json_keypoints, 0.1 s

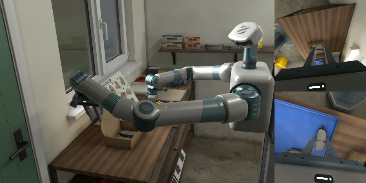R 610 -239 30, 0 0 -100, -11 99 0, 48. L 764 271 245, -1 -42 -91, 100 -2 0, 35. Base. Camera 167 1353 821, 31 -89 -34, -95 -31 -6
{"right": {"points": [609.0, -238.5, 149.8, 613.2, -272.3, 29.9, 605.9, -204.8, 29.8]}, "left": {"points": [765.0, 322.0, 353.7, 791.0, 270.4, 245.0, 736.2, 271.7, 245.1]}, "base": [0.0, 0.0, 0.000]}

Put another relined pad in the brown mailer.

{"right": {"points": [609.9, -246.0, 149.4, 614.0, -279.8, 29.4, 606.8, -212.4, 29.3]}, "left": {"points": [765.0, 321.8, 353.7, 791.0, 270.1, 245.0, 736.2, 271.4, 245.2]}}
